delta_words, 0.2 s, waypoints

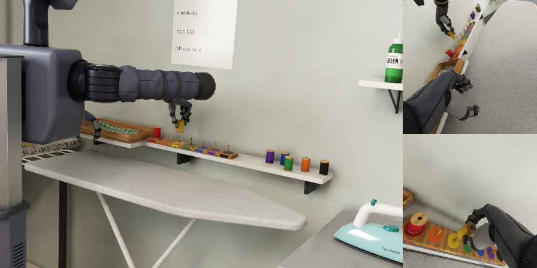R -64 335 1927, 14 98 15, 67 -21 72, 24, tips 14 27 125, 23 67 125, 6 66 125, -10 43 56, -22 41 51. L -439 421 1912, 9 100 2, -99 9 -13, 45, tips 15 -17 124, 21 -77 125, 4 -76 126, -13 -78 122, -28 -79 109. Base. Camera 1403, 1 19 98, 100 -7 0

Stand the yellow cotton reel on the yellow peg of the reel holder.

R left 2 down 6 near 4 close 14t502514496i499494499m500493497r500500500l500500500 L up 1 close 1t500500500i500500500m500500500r500500500l500500500 B500500500
